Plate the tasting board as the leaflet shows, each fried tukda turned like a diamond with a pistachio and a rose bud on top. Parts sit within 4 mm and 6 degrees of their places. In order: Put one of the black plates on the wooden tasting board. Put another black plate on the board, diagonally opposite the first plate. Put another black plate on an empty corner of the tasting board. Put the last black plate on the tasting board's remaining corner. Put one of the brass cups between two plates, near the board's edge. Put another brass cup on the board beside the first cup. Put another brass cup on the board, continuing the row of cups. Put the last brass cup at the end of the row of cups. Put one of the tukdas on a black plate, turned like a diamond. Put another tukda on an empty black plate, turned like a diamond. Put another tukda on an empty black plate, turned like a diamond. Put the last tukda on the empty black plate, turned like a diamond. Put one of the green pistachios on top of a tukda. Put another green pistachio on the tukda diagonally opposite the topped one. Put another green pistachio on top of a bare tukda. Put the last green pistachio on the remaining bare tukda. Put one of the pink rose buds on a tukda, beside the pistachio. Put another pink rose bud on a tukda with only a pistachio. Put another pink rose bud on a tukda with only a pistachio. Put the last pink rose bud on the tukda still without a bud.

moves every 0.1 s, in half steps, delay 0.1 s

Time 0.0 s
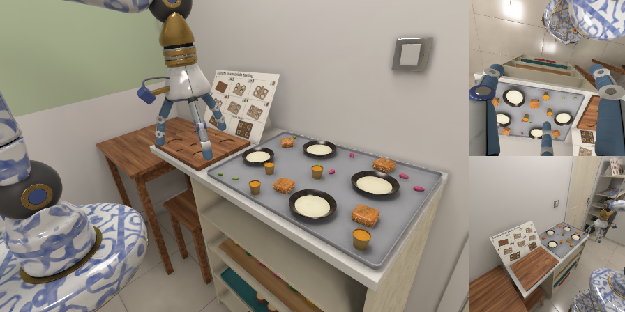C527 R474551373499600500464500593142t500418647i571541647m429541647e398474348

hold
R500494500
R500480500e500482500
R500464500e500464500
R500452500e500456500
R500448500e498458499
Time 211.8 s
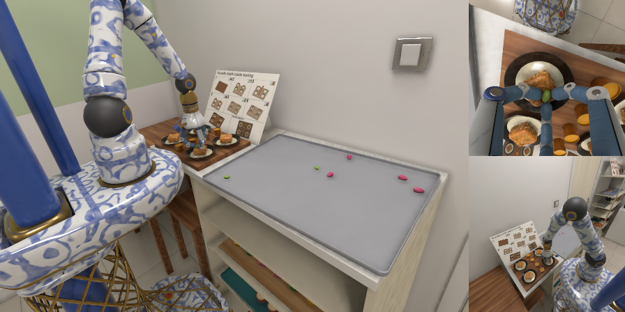C527 R453604477500600500450500587022t500480632i516509632m484509632e419471451

hold
hold
hold
R499486498i501501500m499501500
R502474496500502500500
R511464479500506500500
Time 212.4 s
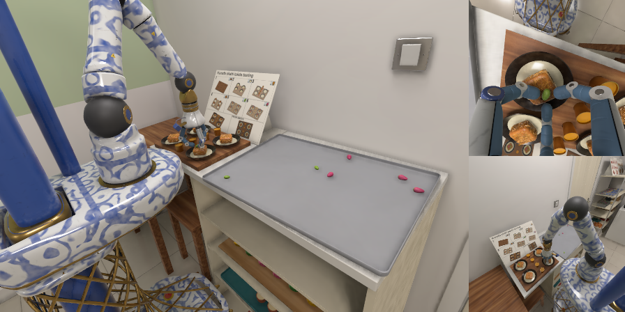C527 R453601476500600500451500587026t500479632i518510632m482510632e418470448

R523462459500510500500e495480458
R542470431500520500500
R555482408500530500500
R563496396498540501500
R565508392497544500500
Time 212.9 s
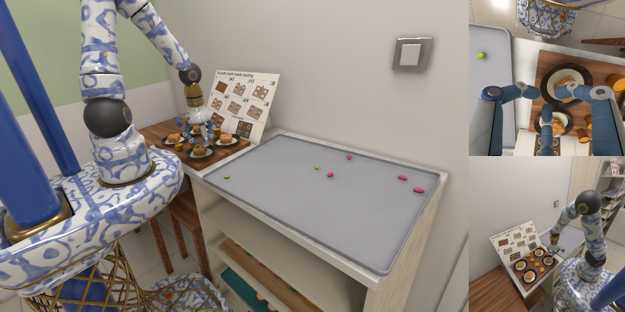C527 R464595457499600501471499596026t500479632i519511632m482511632e422465437

R562524395497544500500
R560534399499542498500e561518516
R553544412499534498500
R541550429499526498500
R527548456499516498500
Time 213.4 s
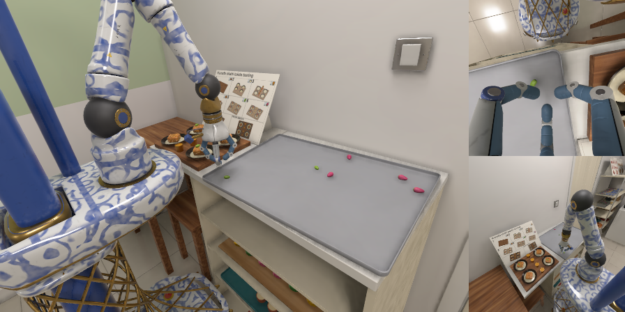C527 R478604434500600501504499600026t500479632i519511632m482511632e439470439

R513540477499510498500
R504522492
hold
hold
hold
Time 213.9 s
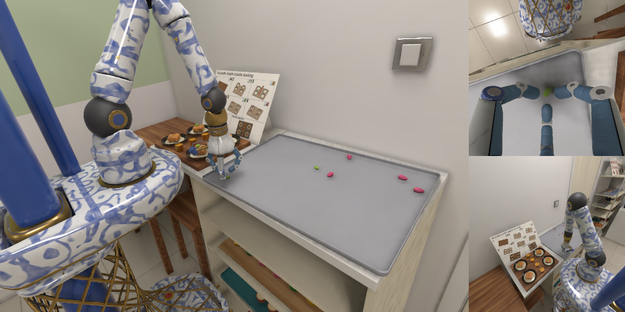C527 R480610430500600500508500600026t500479632i519511632m482511632e446473439

R504508505500502500500
R508516507
R507520505498502501500
R502518503
R501514502
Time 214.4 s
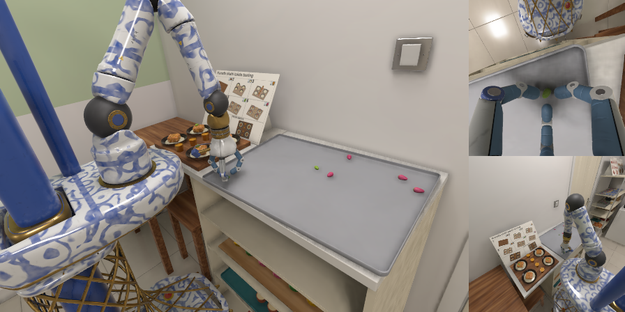C527 R481613431500600499510501600026t500479632i519511632m482511632e450476441

R502508499
R500504500
hold
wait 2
Rt500505500i496498500m504498500
hold
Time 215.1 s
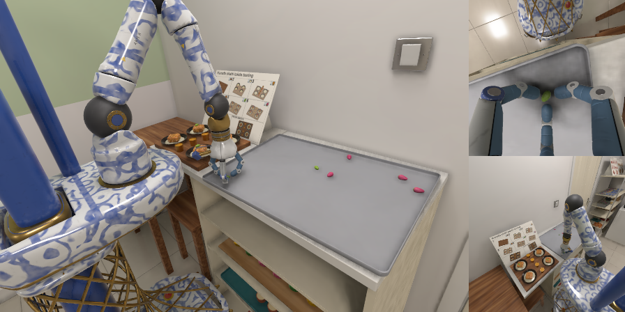C527 R481615432500600500510500600026t500479632i519511632m482511632e452476441

Ri496498500m504497500
Rt500503500i496498500m504497500
Rt500503500i496498500m504497500
Rt500503500i496498500m504498500
Rt500504500i496497500m504498500
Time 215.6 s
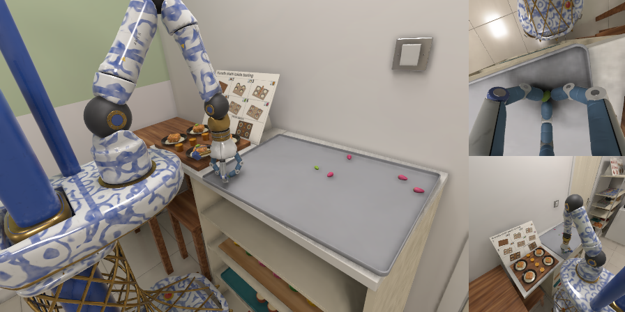C527 R481615432500600500510500600012t500486632i513507633m488507633e452476441

Rt500499500i499499499m501500499
Rt500501498i497498497m503498497
Rt500503497i495497495m506497495
Ri495497496m505497496
Rt500504498i495497497m505497497
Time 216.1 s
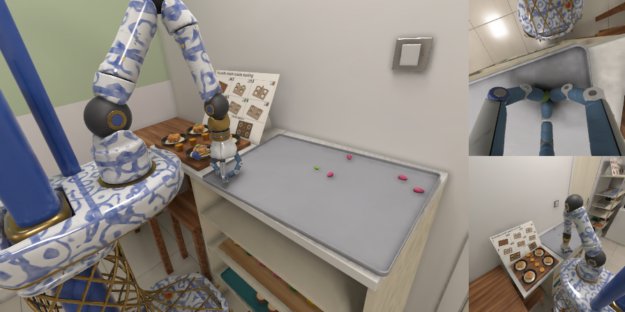C527 R481615432500600500510500600010t500487632i511507632m490506632e452476441

hold
hold
R500496500
R500492500
R499486498
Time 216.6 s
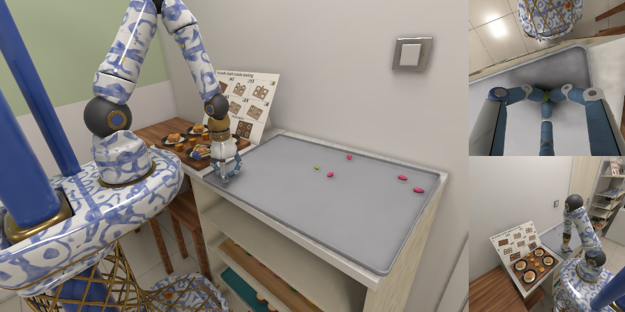C527 R481614432500600500510500600009t500487632i511507632m490506632e451476441

R499482498
R497472505
R491460512500496500500
R475448533500492500500
R458442556500486500500e408466496
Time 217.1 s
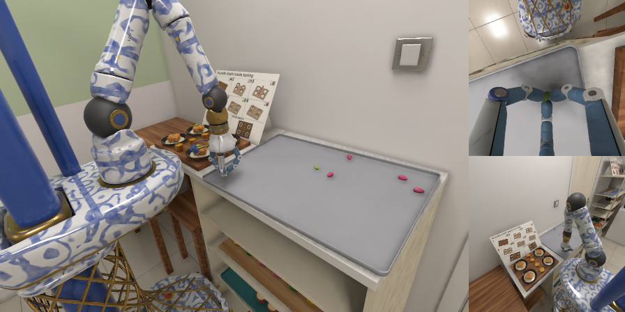C527 R479607433500600500508500600009t500487632i511507632m490506632e440470440

R441446577500480500500e403470493
R429456591500476500500
R424468601498472501500
R422476605498470501500
R421486606501468502500
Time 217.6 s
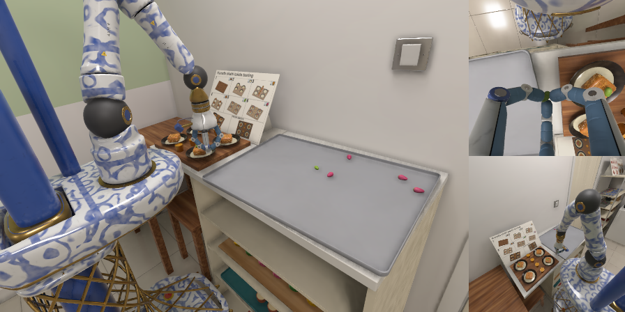C527 R463595456501600499487501599009t500487632i511507632m490506632e418465438

R421492603501466502500e456506519
R421496603501464502500i496495497m504496497e457512529
R421500606501464502500e459516532
R419500607501466502500e462520535
R421500606501468502500e461522538
